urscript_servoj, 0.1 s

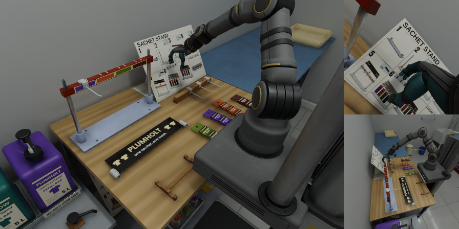R joints 52 38 31 95 16 14 -47, 574 -189 165, 12 1 -99, 99 0 12, 52, tips 13 7 105, 18 71 105, 3 72 106. Torso joints 587. Base. Camera -43 551 628, 50 -59 -63, -74 -67 4
servoj([0.9071, 0.6574, 0.5452, 1.6614, 0.2820, 0.2375, -0.8194])
rq_move(89)
set_thumb([0.013, 0.007, 0.105])
set_index([0.018, 0.071, 0.105])
set_middle([0.003, 0.072, 0.106])
set_torso([0.587])
set_base([0.000, 0.000, 0.0000])

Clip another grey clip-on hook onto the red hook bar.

servoj([1.1555, 0.7718, 0.6994, 1.7769, 0.2560, 0.1305, -1.0102])
rq_move(88)
set_thumb([0.013, 0.006, 0.105])
set_index([0.018, 0.072, 0.106])
